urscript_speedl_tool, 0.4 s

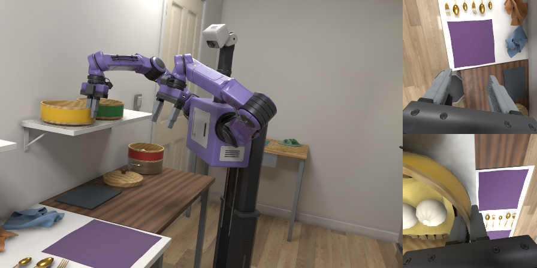R -410 242 1468, -4 99 -17, 98 0 -20, 9. L -115 208 1293, -26 95 -15, -80 -13 58, 64. Base. Camera 1457, 2 18 98, 99 -11 0

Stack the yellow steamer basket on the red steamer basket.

speedl(in_tool([-0.014, 0.025, -0.073, 0.03, 0.00, -0.02]), a=5) # right
rq_move(255) # right
speedl(in_tool([0.000, 0.000, 0.000, 0.00, 0.00, 0.00]), a=5) # left
rq_move(80) # left
set_base([0.000, 0.000, 0.000])
